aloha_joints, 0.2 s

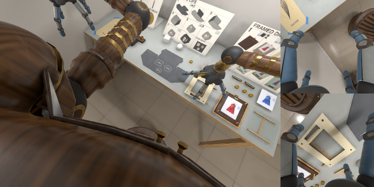R joints 43 90 -110 110 83 -71 78, 621 -171 44, 0 0 -100, 99 -16 0, 195, tips 0 -109 179, 146 0 157, 0 110 179, -145 0 158. L joints -2 81 66 105 -87 -115 -11, 501 640 317, 0 0 -100, 0 -100 0, 195, tips 0 110 179, 110 0 179, 0 -110 179, -110 0 179. Torso joints 302. Base. Camera 92 28 724, 38 20 -90, 45 -89 0
[-0.031, 1.416, 1.152, 1.837, -1.520, -2.015, -0.191, 1.00, 0.000, 0.110, 0.179, 0.110, 0.000, 0.179, 0.000, -0.110, 0.179, -0.110, 0.000, 0.179, 0.748, 1.579, -1.923, 1.924, 1.446, -1.237, 1.361, 1.00, 0.000, -0.109, 0.179, 0.146, 0.000, 0.157, 0.000, 0.110, 0.179, -0.145, 0.000, 0.158, 0.302, 0.000, 0.000, 0.000]

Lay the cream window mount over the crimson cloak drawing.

[-0.031, 1.415, 1.152, 1.837, -1.519, -2.014, -0.191, 1.00, 0.000, 0.110, 0.179, 0.110, 0.000, 0.179, 0.000, -0.110, 0.179, -0.110, 0.000, 0.179, 0.748, 1.559, -1.944, 1.916, 1.417, -1.219, 1.358, 1.00, 0.000, -0.109, 0.179, 0.146, 0.000, 0.158, 0.000, 0.109, 0.179, -0.145, 0.000, 0.158, 0.302, 0.000, 0.000, 0.000]
